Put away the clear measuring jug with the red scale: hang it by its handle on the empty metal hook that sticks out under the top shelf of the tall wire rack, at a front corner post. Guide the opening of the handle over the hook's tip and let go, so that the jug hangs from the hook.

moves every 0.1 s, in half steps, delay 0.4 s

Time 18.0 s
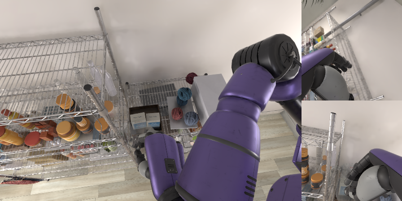C559 R484649280458585531514473595000t526567717i541593719m511593718r482575598l461573589e579572314 L416581237527499596594481473168t526519716i537318718m507317719r478316713l451319680e448683101

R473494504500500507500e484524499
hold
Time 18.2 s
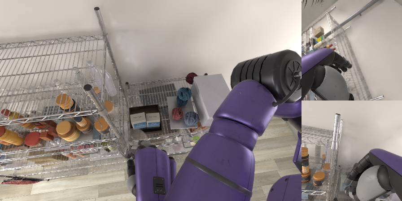C559 R477649271461586534522473594000t526567717i541593719m511594718r482575598l461573589e573571299 L416581236527499596594481473168t526519716i537318718m507317719r478316713l451319680e448683101

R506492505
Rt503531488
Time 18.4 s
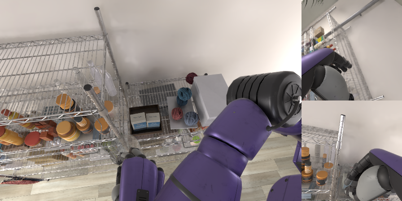C559 R469649267464586536528473592000t526567717i541593719m511593718r482575598l461573589e568573289 L416581236527499596594481474168t526519716i537318718m507317719r478316713l451319680e448683101

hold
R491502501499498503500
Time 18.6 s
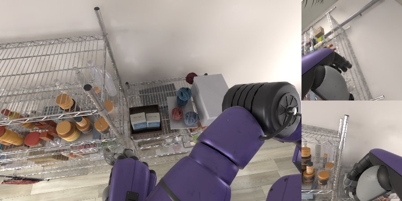C559 R464650267465586536530473592000t526567717i541593719m511593718r482575598l461573589e567575285 L416581237527499596594480473168t526519716i537318718m507317719r478316713l451319680e448683101

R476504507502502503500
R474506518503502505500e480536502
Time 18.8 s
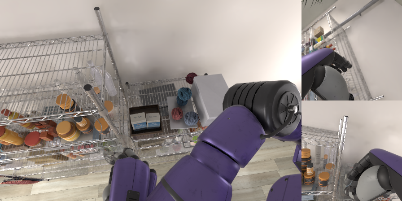C559 R465649268463585537530473592000t526567717i541593719m511594718r482575598l461573589e567575286 L416581236527499596594481473168t526519716i537318718m507317719r478316713l451319680e449683101

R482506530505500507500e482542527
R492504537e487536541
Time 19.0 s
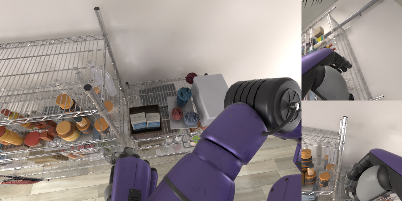C559 R465649268462585536529474592000t526567717i541593719m511593718r482575598l461573589e567574287 L416581236527499596594481473168t526519716i537318718m507317719r478316713l451319680e448683101

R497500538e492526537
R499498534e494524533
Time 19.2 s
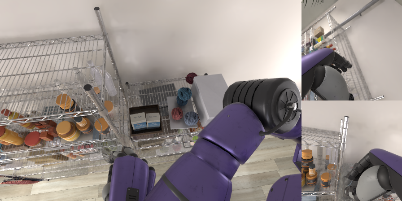C559 R462649269461585536530474592000t526567717i541593719m511593718r482575598l461573589e567575287 L416581237527499596594481473168t526519716i537318718m507317719r478316713l451319680e448683101

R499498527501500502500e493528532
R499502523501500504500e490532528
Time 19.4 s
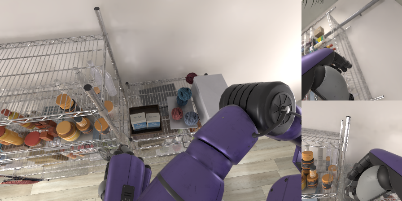C559 R459650272460583538530473591000t526567717i541593719m511593718r482575598l461573589e566578288 L416581236527499596594481473168t526519716i537318718m507317719r478316713l451319680e448683101

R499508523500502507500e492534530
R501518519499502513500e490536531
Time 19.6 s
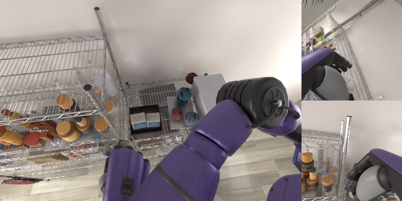C559 R458650276459583538530473591000t526567717i541593719m511594718r482575598l461573589e566579292 L416581236527499596594481473168t526519716i537318718m507317719r478316713l451319680e448683101

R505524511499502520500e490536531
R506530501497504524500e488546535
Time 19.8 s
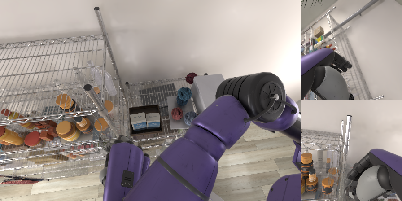C559 R458650280459583538530473592000t526567717i541593719m511593718r482575598l461573589e566580296 L416581237527499596594481473168t526519716i537318718m507317719r478316713l451319680e448683101

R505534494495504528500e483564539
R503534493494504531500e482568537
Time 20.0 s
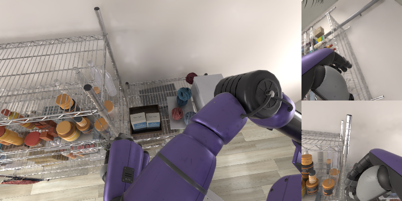C559 R457651283457582537531474592000t526567717i541593719m511593718r482575598l461573589e566582299 L416581236527499596594481473168t526519716i537318718m507317719r478316713l451319680e448683101

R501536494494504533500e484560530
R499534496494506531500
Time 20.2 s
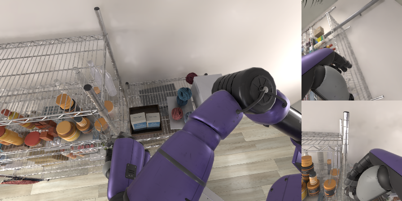C559 R457654285451579537533477592000t526567717i541593719m511593718r482575598l461573589e566584303 L416581237527499596594481473168t526519716i537318718m507317719r478316713l451319680e448683101

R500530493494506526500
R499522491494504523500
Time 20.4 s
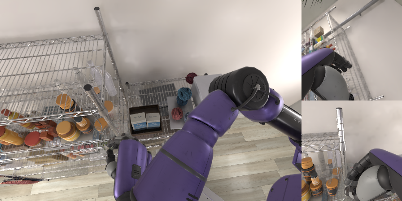C559 R457657284443574536536483592000t526567717i541593719m511593718r482575598l461573589e565589307 L416581236527499596594481473168t526519716i537318718m507317719r478316713l451319680e448683101

R500516493497502517500e490548517
R502508496498502508500e493544517
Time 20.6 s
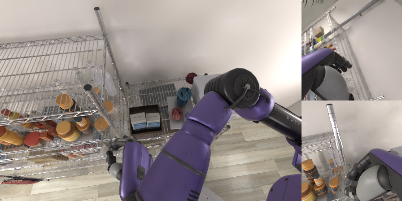C559 R456660284434566535539490591000t526567717i541593719m511593718r482575598l461573589e564594311 L416581236527499596594481473168t526519716i537318718m507317719r478316713l451319680e448683101

hold
hold
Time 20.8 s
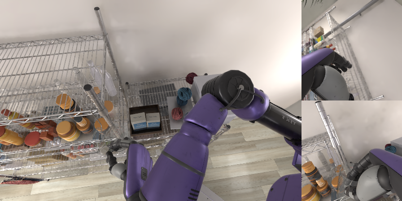C559 R455664284428559535542497591000t526567717i541593719m511593718r482575598l461573589e563598312 L416581237527499596594481473168t526519716i537318718m507317719r478316713l451319680e448683101

hold
hold
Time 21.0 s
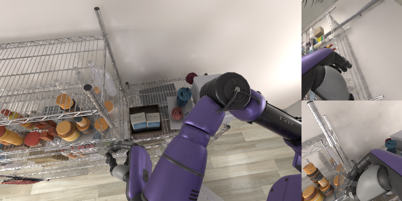C559 R454665283424555535543501590000t526567717i541593719m511593718r482575598l461573589e562601313 L416581236527499596594481473168t526519716i537318718m507317719r478316713l451319680e448683101

R503500498
hold
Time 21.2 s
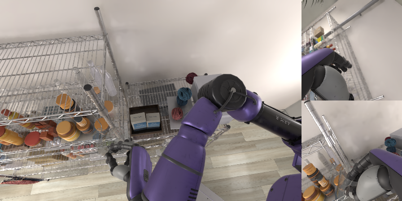C559 R454666283423553536543502590000t526567717i541593719m511593718r482575598l461573589e562603313 L416581237527499596594481473168t526519716i537318718m507317719r478316713l451319680e448683101

R502502499
hold
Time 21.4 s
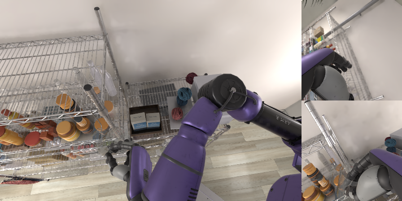C559 R454666283423553535543502590000t526567717i541593719m511593718r482575598l461573589e562603313 L416581236527499596594481473168t526519716i537318718m507317719r478316713l451319680e448683101

hold
hold
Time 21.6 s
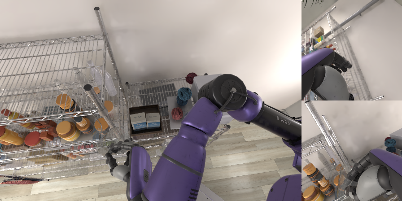C559 R454666283423553536543502590000t526567717i541593719m511593718r482575598l461573589e562603313 L416581236527499596594481473168t526519716i537318718m507317719r478316713l451319680e448683101

hold
R503500498498500501500t502523492i498488496m499490495
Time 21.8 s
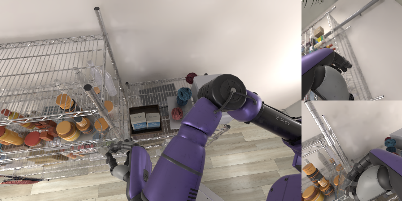C559 R454666283423553536543502590000t526567717i541593719m511593718r482575598l461573589e562603313 L416581237527499596594481473168t526519716i537318718m507317719r478316713l451319680e448683101

Rt501508498i499496499m499496499
R503498498t500499500i500501500m500501500l500500501
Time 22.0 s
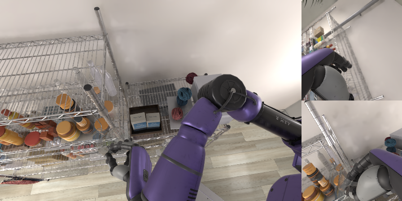C559 R454666283423553536543502590000t526567717i541593719m511593718r482575598l461573589e561603313 L416581236527499596594481473168t526519716i537318718m507317719r478316713l451319680e448683101

Rt500499500i500503500m500502500l500500501
Rt500498499i500504499m500503499l501500500
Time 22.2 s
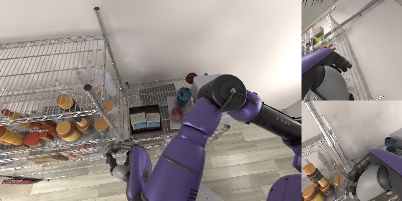C559 R454666283423553536543502590000t526567717i541593719m511593718r482575598l461573589e561603313 L416581236527499596594481473168t526519716i537318718m507317719r478316713l451319680e448683101

Rt500497500i500504500m500504500l501500500
Rt500488500i500514500m500514500r501496505l502497504
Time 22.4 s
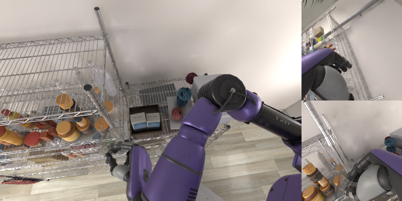C559 R454666283423553535543503590001t526566717i541593719m511593718r482575598l461573589e562604313 L416581237527499596594481473168t526519716i537318718m507317719r478316713l451319680e448683101

Rt500490501m500513501r501496511l501498505
Rr500498508l501497509
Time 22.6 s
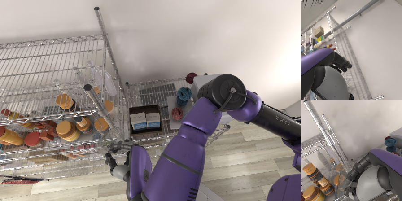C559 R454666283423553535543503590004t526564717i541595719m511595719r482575598l460573590e562604313 L416581236527499596594481473168t526519716i537318718m507317719r478316713l451319680e448683101

Rr500499504l501499505
R505498497t501498500i501503500m500503500r500500504
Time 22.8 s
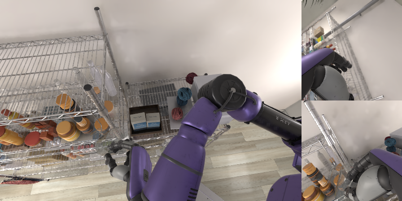C559 R454666283423553535543503590008t526563717i541597719m511597718r482575598l461573589e562604313 L416581236527499596594481473168t526519716i537318718m507317719r478316713l451319680e448683101

R517488493t501490500i501511500m500511500l501500503
R533478487t500481500i500519500m500519500r500500504e509482506
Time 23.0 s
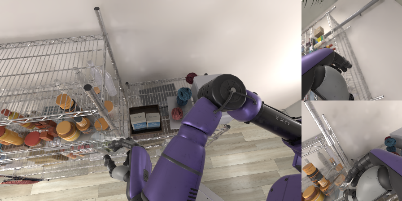C559 R454666283423553535543503590027t526555717i541607719m511608719r483571604l462571593e562604313 L416581236527499596594481473168t526519716i537318718m507317719r478316713l451319680e448683101

R550468478t500483500i500517500m500517500r500500504l500500503e515454497
R564464466499500496500r500500504l500500503e519440489
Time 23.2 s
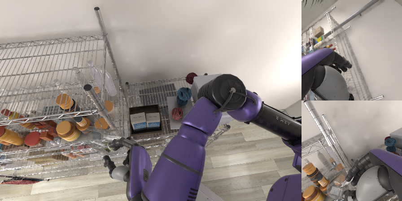C559 R454666283423553535543503590030t526553718i541610719m511610719r483571607l462570597e562604313 L416581236527499596594481473168t526519716i537318718m507317719r478316713l451319680e448683101

R570464454498498487500l501499502e521436481
R569468445496498481500l501499502e520440476
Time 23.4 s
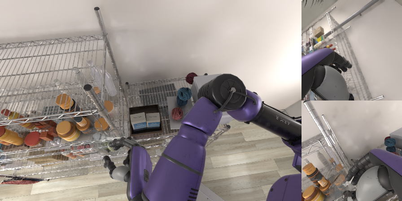C559 R455666283423553535543503590038t526550718i542614719m511614719r483571610l462570599e562603314 L416581237527499596594481473168t526519716i537318718m507317719r478316713l451319680e448683101

R563472444495500479500e516448474
R557480449495500479500e512460475
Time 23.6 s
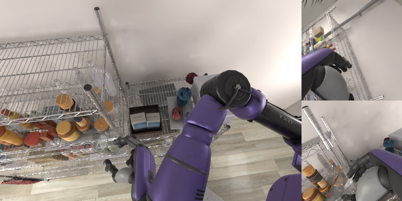C559 R459663281422552535543503590066t526536718i541628719m511628719r483570613l462570601e564597313 L416581237527499596594481473168t526519716i537318718m507317719r478316713l451319680e449683101

R544486458497500482500e509474482
R532490468498500487500e505488489
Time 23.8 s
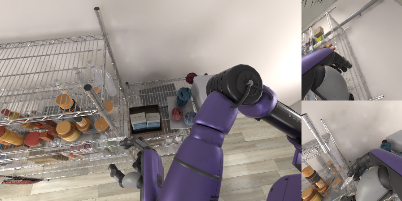C559 R467659277423555534542502591072t526533718i542631719m511631719r483571615l462569603e567589311 L416581236527499596594481473168t526519716i537318718m507317719r478316713l451319680e448683101

R517496483
hold
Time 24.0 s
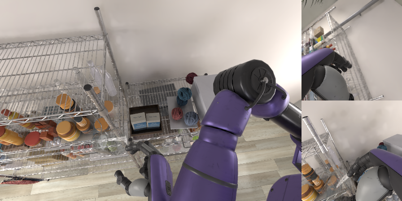C559 R474656271427560532541501591072t526533718i542631719m511631719r483571616l463569604e569582307 L416581236527499596594481473168t526519716i537318718m507317719r478316713l451319680e448683101

hold
hold
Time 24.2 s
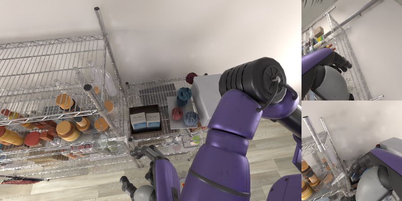C559 R479655266430565531540499591072t526533718i542631719m511631719r483571616l463569604e570578304 L416581236527499596594481473168t526519716i537318718m507317719r478316713l451319680e448683101

R504498495
hold
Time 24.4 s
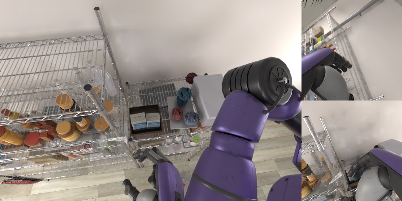C559 R481654264432566531540499591072t526533718i542631719m511631719r483571616l463569604e571576303 L416581236527499596594481473168t526519716i537318718m507317719r478316713l451319680e448683101

R505496494
R505496494
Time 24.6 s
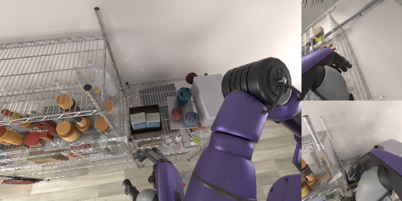C559 R481655265432567531541499591072t526533718i542631719m511631719r483571616l463569604e571576303 L416581237527499596594481473168t526519716i537318718m507317719r478316713l451319680e448683101

hold
hold
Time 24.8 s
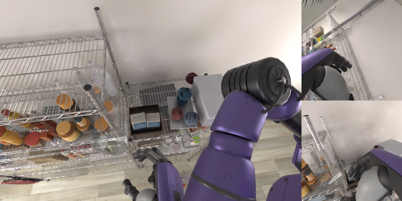C559 R481655264432567531540499591072t526533718i542631719m511631719r483571616l463569604e571576303 L416581237527499596594481473168t526519716i537318718m507317719r478316713l451319680e448683101

hold
hold
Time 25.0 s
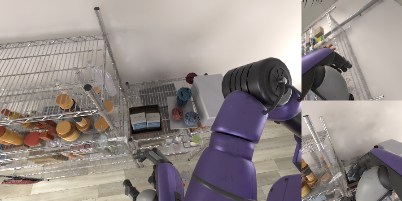C559 R482654264432567531541499591072t526533718i542631719m511631719r483571616l463569604e571576302 L416581236527499596594481473168t526519716i537318718m507317719r478316713l451319680e448683101

hold
hold
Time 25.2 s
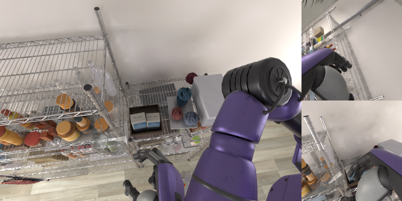C559 R482654264432567531540499591072t526533718i542631719m511631719r483571616l463569604e571576302 L416581237527499596594481473168t526519716i537318718m507317719r478316713l451319680e448683101

hold
hold
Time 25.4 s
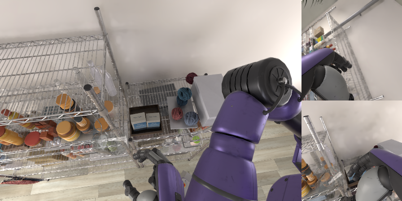C559 R482654264432567531540499591072t526533718i542631719m511631719r483571616l463569604e571576302 L416581236527499596594481473168t526519716i537318718m507317719r478316713l451319680e448683101

hold
hold
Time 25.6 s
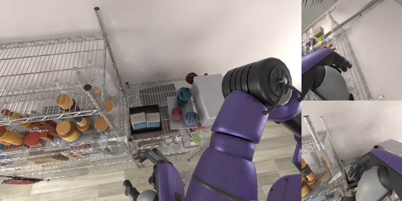C559 R482654264432567531540499591072t526533718i542631719m511631719r483571616l463569604e571576302 L416581236527499596594481473168t526519716i537318718m507317719r478316713l451319680e448683101

hold
hold
